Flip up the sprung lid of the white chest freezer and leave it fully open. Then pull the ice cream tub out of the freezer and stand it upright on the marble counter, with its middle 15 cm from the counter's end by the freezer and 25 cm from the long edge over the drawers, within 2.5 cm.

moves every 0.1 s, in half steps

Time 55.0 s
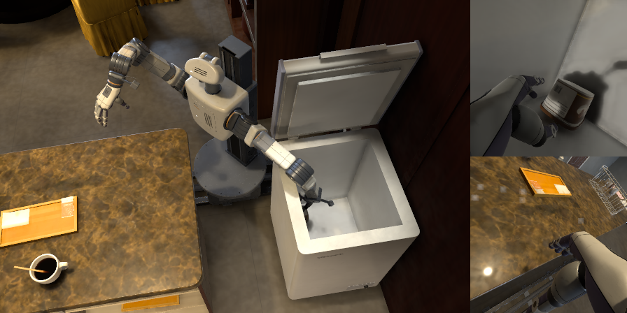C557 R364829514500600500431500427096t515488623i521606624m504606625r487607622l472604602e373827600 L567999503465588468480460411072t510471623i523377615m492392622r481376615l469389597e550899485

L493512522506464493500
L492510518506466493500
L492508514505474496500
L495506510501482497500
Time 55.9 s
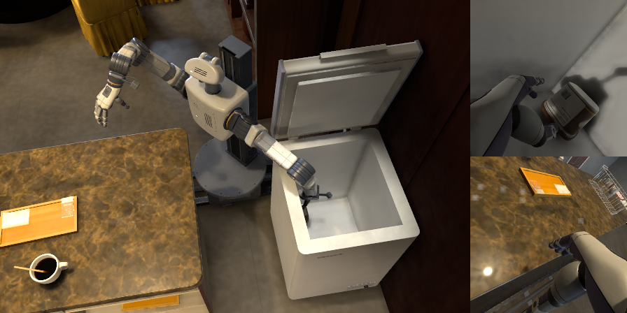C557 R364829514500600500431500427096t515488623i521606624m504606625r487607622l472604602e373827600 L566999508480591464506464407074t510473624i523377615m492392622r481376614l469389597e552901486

Lt501537500i499494495m502490495r503495496l500497497
Lt504552489i498494493m508484491r505495494l501493494
Lt503545483m508486491r504495494l501492492
Lt505529484i499497494m507488491r504498496l500489489
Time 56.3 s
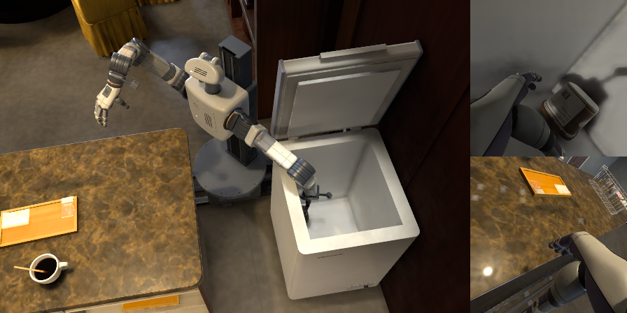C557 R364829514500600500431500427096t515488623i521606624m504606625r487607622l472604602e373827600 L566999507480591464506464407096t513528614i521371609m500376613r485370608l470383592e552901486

Lt504513490m505492494r503498495
Lt502505495i500499498r502500497
Ll500497496
Lt498500498l500498497
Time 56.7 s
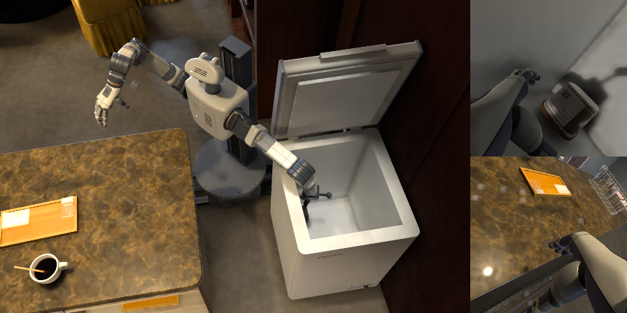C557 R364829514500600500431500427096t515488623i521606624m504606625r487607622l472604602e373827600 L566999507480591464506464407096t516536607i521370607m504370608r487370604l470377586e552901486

L498506501502500499500t499500499
L494514500501498497500
L490526502502496495500
L485542499503496492500
